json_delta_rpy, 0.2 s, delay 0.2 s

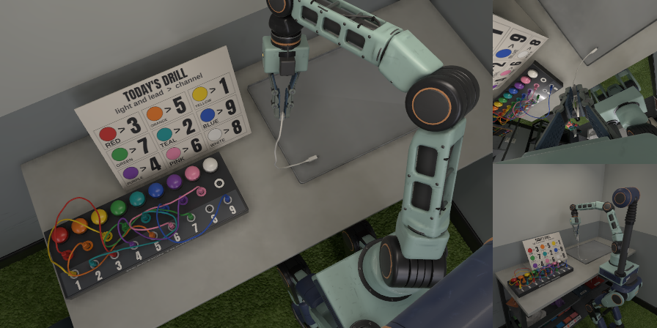R 475 63 277, -37 17 -91, -40 -92 -1, 11. Base. Camera 85 351 1178, 31 -15 -94, -45 -89 -1

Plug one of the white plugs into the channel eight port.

{"arm": {"position": {"x": -14.9, "y": 29.4, "z": 1.9}, "rotation": {"roll": 0.0, "pitch": 0.0, "yaw": 8.5}, "grip": 0.00}}
